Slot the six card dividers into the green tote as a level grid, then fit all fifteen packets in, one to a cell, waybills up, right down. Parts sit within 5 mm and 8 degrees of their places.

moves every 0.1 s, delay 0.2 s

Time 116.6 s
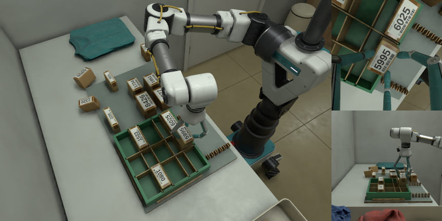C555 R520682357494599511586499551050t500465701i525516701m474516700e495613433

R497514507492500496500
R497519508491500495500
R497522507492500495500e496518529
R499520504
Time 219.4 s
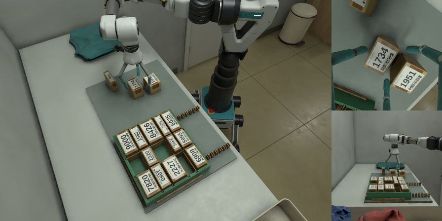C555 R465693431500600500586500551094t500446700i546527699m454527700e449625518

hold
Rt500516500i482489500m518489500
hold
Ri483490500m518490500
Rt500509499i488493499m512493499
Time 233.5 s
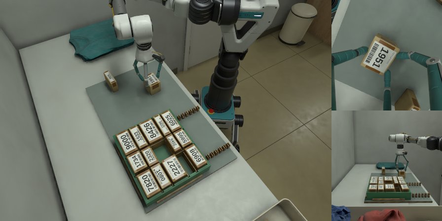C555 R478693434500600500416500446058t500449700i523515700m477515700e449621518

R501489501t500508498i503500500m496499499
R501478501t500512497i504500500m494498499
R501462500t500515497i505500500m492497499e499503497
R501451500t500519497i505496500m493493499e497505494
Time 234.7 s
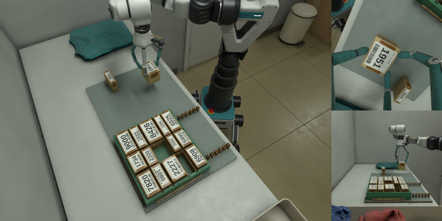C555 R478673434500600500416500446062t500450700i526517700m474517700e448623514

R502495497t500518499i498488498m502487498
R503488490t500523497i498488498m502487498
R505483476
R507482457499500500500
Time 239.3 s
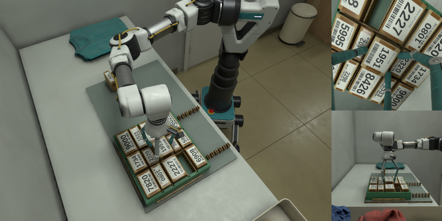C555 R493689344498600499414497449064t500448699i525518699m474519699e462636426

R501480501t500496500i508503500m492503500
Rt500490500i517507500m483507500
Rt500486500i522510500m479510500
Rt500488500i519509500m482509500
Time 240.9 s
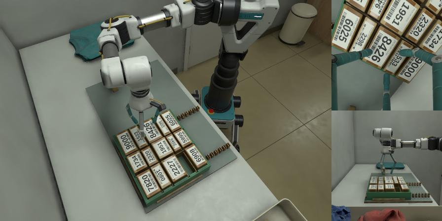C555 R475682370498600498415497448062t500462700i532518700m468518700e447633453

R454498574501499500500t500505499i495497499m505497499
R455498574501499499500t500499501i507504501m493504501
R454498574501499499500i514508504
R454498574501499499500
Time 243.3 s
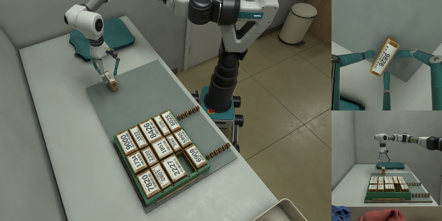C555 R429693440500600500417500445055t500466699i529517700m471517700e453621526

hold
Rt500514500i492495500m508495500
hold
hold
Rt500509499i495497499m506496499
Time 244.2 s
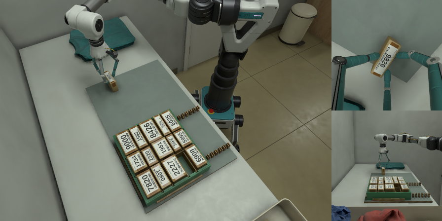C555 R429693440500600500417500445040t500477700i523515700m477515700e453621526

Rt500521493i486483495m514482494
hold
hold
R501489501
R501478501
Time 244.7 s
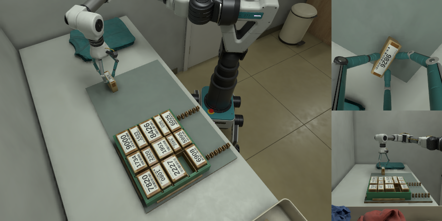C555 R429693440500600500417500445037t500478701i522514700m478515700e453621526

R501461500
R502450501e497499494
R502450500
R502458501e497495493
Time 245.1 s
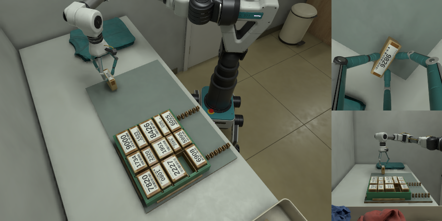C555 R429688440500600500417500445037t500478701i522514700m478515700e453621526

R501473501e498493494
hold
hold
R501497501
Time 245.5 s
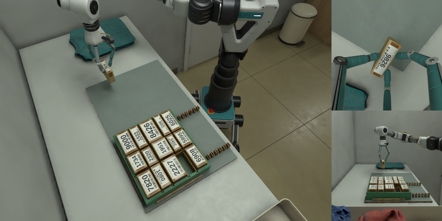C555 R429674440500600500417500445037t500478701i522514700m478515700e452619524

hold
hold
R506491495e498495494
R513484487e496489488
R525478472e490495476
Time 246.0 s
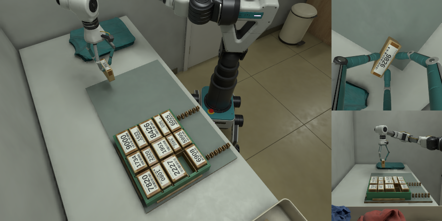C555 R429673440500600500417500445037t500478701i522514700m478515700e452619524

R537478458499500500500e484505462
R547484445499500499500e480513450
R552491438498501499500e479518438
R555496435
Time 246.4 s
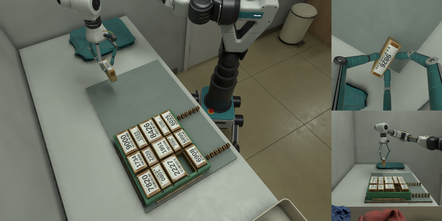C555 R435668433500600500417500445037t500478701i522514700m478515700e450617518

R557498434498501499500
R558498433498501498500
R558499433498501498500
R557498433498501498500
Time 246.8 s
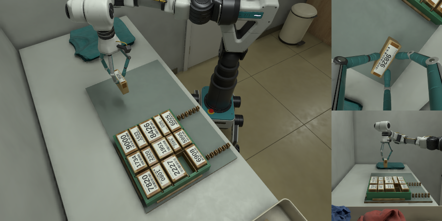C555 R454666409501600498416500446037t500478701i522514700m478515700e443625490

R557498434
R557498434498501499500
R558499434498501499500e518506424
R558499433497501499500e521493431
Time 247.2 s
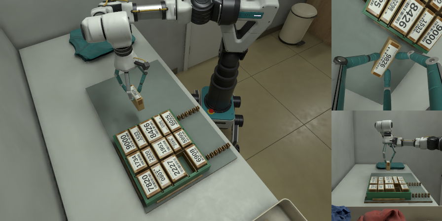C555 R470666390503600497415501447037t500478701i522514700m478515700e443631469

R558498434497501499500e524482437
R557497434e529482437
R557497434497501499500e533480439
R556498434e536484442
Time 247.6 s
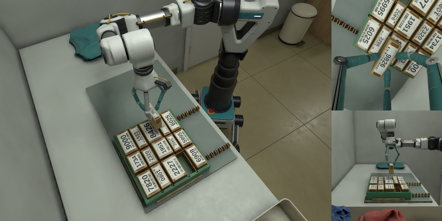C555 R488667369505600495415501447037t500478701i522514700m478515700e450631445

R555499436497501499500
R549501444
R540505454
R527516469
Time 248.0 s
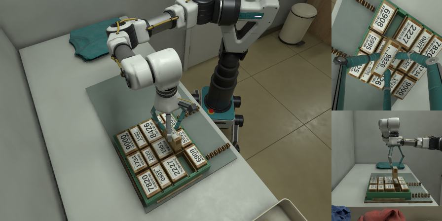C555 R506666347506600494414502448037t500478701i522514700m478514700e462625425

R516527483
R507531493
R503527498
R501517501
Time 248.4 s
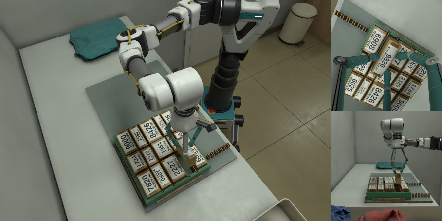C555 R517671335506600493414501448037t500478701i522514700m478514700e472625414

R502508502499500499500
hold
hold
hold
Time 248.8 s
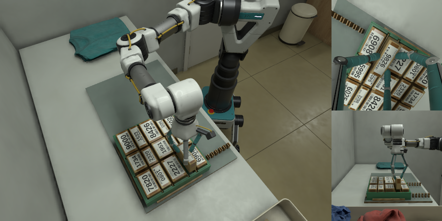C555 R517678334506600492414501448037t500478701i522514700m478514700e471629415

R501504501499501500500
R501508501
R500509502
R500506503
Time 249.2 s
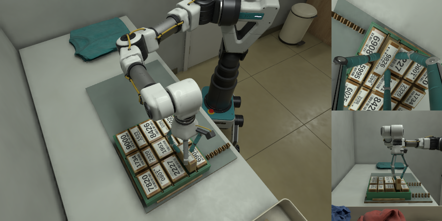C555 R518679334507599492414501449037t500478701i522514700m478514700e470629415

R500506503
R501509502501500501500
R502514499504500503500t500504498i498496498m501496500
R504518496507500504500t500506498i498493498m501493500
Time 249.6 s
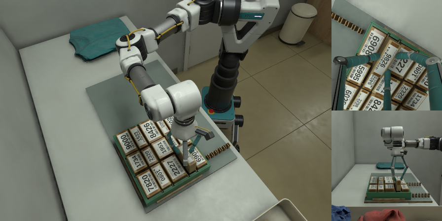C555 R517681334507599491414501449037t500478700i522515700m478515699e470630416

R504521495508500505500t500507498i496491497m500490501
R504519495506500504500t500511498i495488497m498487500
R504517497504500503500t500513498i496486498m498484500
R504515499t500516497i498483499m499482498
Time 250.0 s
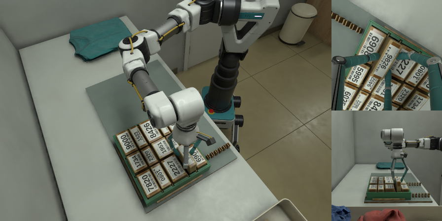C555 R518685333504600496414501449037t500477700i521515699m479515700e473631413

R504514501
hold
Rt500504499i504495501m502495497
Rt500506499i505493501m503492496
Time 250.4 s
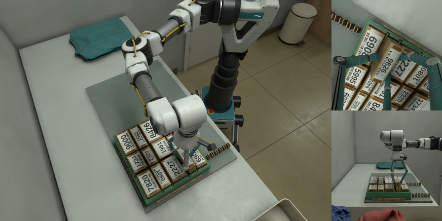C555 R517687333502600499414501450036t500478700i519515699m478515701e476631411

Rt500508498i507490501m504489495
Rt500511498i506486500m505486497
R503500502t500514497i504484499m505482498
R503496501t500517497i502482498m505480500
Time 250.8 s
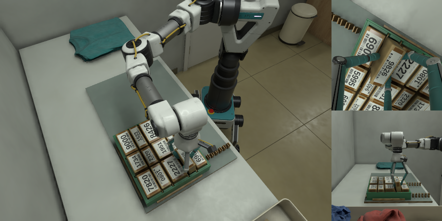C555 R518689333501600499414501450038t500477700i522515700m478516698e476632410

R503492501
R503488501
R503487501t500511496i494504498m497500500
Rt500515494i492507497m496502499
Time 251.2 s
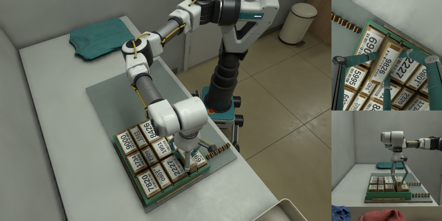C555 R518688333501600500414501450037t500474702i524510700m480512700e476632410

Rt500517494i490509496m496502498
Rt500519494i493501498m499497498
Rt500517495i497491500m504492498
Rt500514496i502480501m509487498
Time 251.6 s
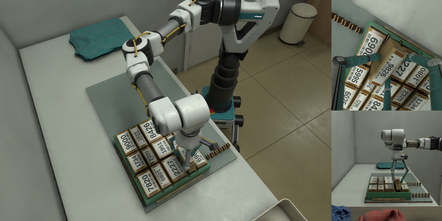C555 R519685333501600500414501449039t500480699i518521698m475517700e476630410

hold
Rt500497502i505487500
R501494501t500499501i504484498
R501486501t500502501i503482497
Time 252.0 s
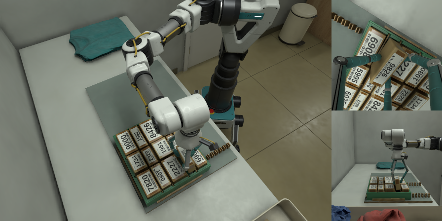C555 R518685333501600500414501449037t500480699i520518700m477516699e476630410

R501476502t500511498i501485497
R500468504t500520495i498491498
R497470513500499501500t500525493i494498499
R492478526500498502500
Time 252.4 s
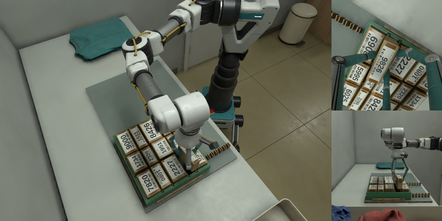C555 R518682333501600500414501450038t500470702i525506699m481510698e476629410

R485489543499497503500e470496530
R479495560499497503500e458494546
R474497572499496503500e452494558
R472498580499496503500
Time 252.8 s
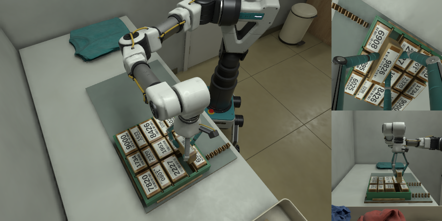C555 R516675339500600499415499448037t500476701i522513700m480515699e472626414

R471499582499495504500
R471499583499495504500
R471499583499495504500
R471499583500495504500
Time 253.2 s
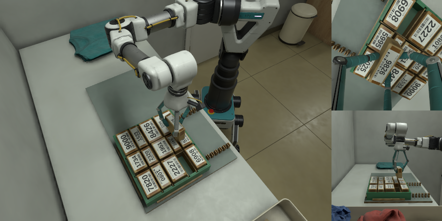C555 R506674362496600496417494444037t500477701i522513700m480515699e457625433

R472499580500496504500
R473499577500496503500
R478503565499497503500
R484510550500497502500
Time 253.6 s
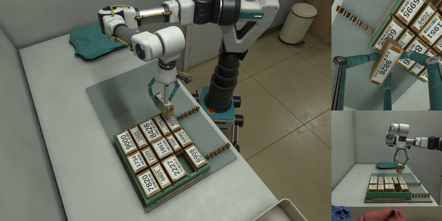C555 R495674391491599493421489440037t500477701i522513700m480515699e445627463

R491522532
R495535516501499501500
R498545507
R500551503
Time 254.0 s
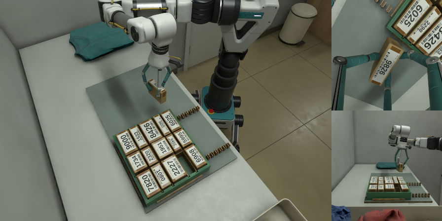C555 R489677405489599492423487437037t500477701i522513700m480515699e443628477

R501547501
R501538501
R501525501
R502513501
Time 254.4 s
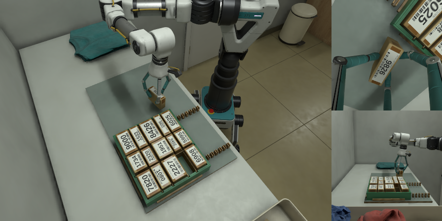C555 R488693407489599493423487437037t500477701i522513700m480515699e442629482

hold
hold
hold
Rt500485500i511507500m489506500
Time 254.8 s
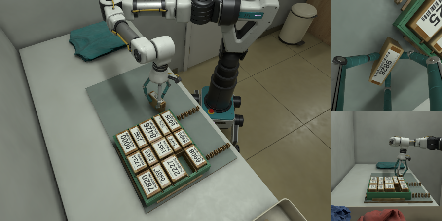C555 R488699407489599493423487437037t500477701i522513700m480515699e442630482

Ri515509500m485509500
Rt500485499i516509500m484509500
R501499501t500485499i508505500m492505500
Rt500496499i499499500m500499500
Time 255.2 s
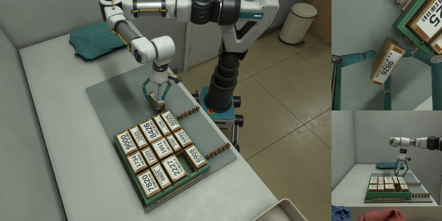C555 R488700407489599493423487437062t500464701i533520700m469521699e442630482

Rt500501500i496497500m503496501
Rt500506500i495497500
Rt500504500
hold
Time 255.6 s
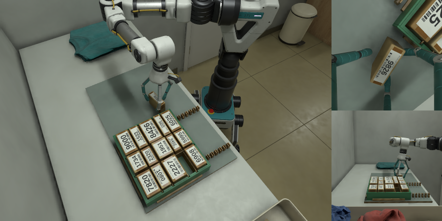C555 R488700407489599493423487437068t500459700i535520700m466521699e442630482

Rt500501500m500499500
Rt500501500
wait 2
R499490500501502498500
R497480500502504497500
R494466499503508494500
R492458499504510492500
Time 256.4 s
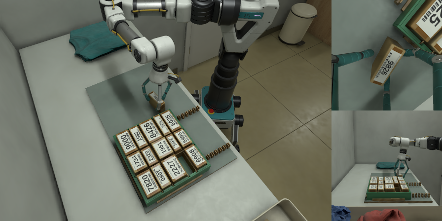C555 R488699407489599493423487437063t500462700i533519700m467519700e442630482

R492465499504510492500
R493478499504509493500
hold
hold
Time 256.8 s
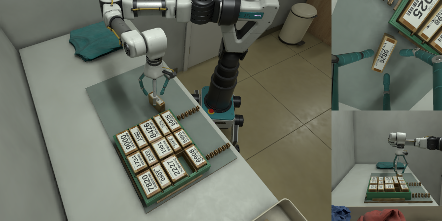C555 R486688407496600497417495445063t500462700i533519700m467519700e442629483

hold
R501499501
hold
hold
Rt500502500i498499500m502499500
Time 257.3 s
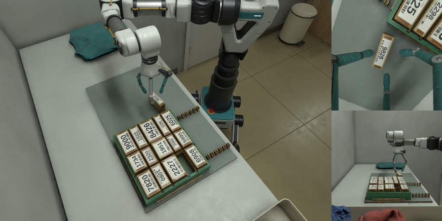C555 R485686406500600500414500449063t500462700i533519700m467519700e442629483

hold
Rt500502500
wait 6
R506502501500490500500
R509505500500482500500
R509508500500482500500
R506509500
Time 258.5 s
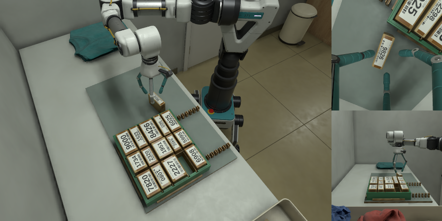C555 R486687407500600500418500442060t500464700i531518700m468518700e442629482

R503508501
R502507501
R501508501
R501509501
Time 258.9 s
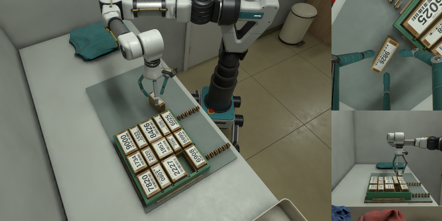C555 R487690406500600500424500435059t500464700i531518700m468518700e442629482

R501507501
hold
hold
hold
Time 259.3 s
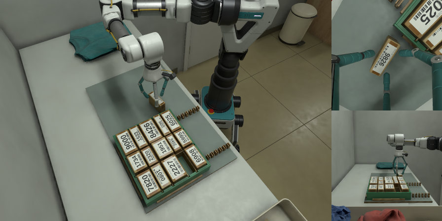C555 R487693406500600500424500435059t500464700i531518700m468518700e442630482

hold
Rt500516500i490494500m510494500
hold
hold
Rt500508499i495496499m506496499
